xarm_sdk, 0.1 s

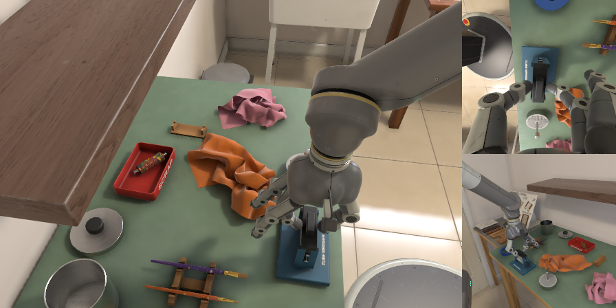R 428 201 103, 1 0 -100, 93 38 1, 26, tips 0 -26 175, 30 95 177, 0 24 178, -30 103 173. Camera 357 585 677, 36 -58 -73, -86 -51 -2
arm.set_servo_cartesian([428.0, 201.3, 103.5, 179.4, 0.4, 112.0])
arm.set_gripper_position(147)
arm.move_thumb(0.0, -25.6, 175.3)
arm.move_index(30.3, 94.6, 176.6)
arm.move_middle(0.0, 24.0, 178.4)
arm.move_ring(-30.3, 103.3, 173.2)

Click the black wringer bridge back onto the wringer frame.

arm.set_servo_cartesian([426.3, 200.0, 126.3, 179.5, 0.4, 112.1])
arm.set_gripper_position(228)
arm.move_thumb(0.0, -36.6, 175.3)
arm.move_index(30.3, 106.6, 169.6)
arm.move_middle(0.0, 34.0, 177.4)
arm.move_ring(-30.3, 112.3, 167.2)
